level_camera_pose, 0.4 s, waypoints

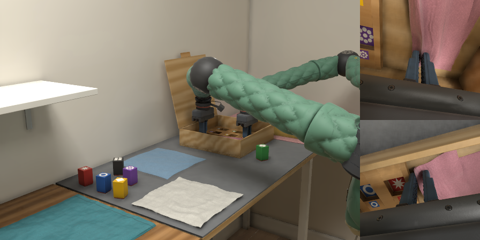R 283 537 1717, 0 100 0, -61 0 -79, 12. L 98 533 1792, 0 100 0, -61 0 -79, 6. Base. Camera 564, 0 25 97, 100 1 0
R571634679500600500439500421012 L524633698500600500439500421006 B500500500

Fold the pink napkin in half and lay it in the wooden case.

R570635678500600500439500421019 L525635699500600500440500420022
